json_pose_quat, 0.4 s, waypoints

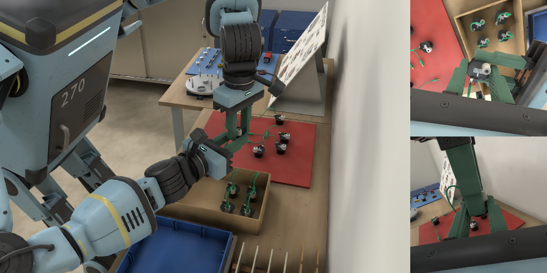R 505 -21 185, 49 87 0, 87 -49 1, 25. L 506 -19 201, 1 -1 -100, -50 -87 0, 32. Base. Camera 644 -654 667, -26 76 -60, 95 30 -4
{"right": {"position": [0.505, -0.021, 0.185], "rotation": [0.353, -0.609, -0.360, -0.612], "gripper": 0.025}, "left": {"position": [0.506, -0.019, 0.201], "rotation": [0.003, 0.967, -0.256, 0.005], "gripper": 0.032}, "base": [0.000, 0.000, 0.000]}

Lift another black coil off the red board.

{"right": {"position": [0.506, -0.021, 0.185], "rotation": [0.352, -0.610, -0.359, -0.612], "gripper": 0.000}, "left": {"position": [0.505, -0.019, 0.201], "gripper": 0.045}}
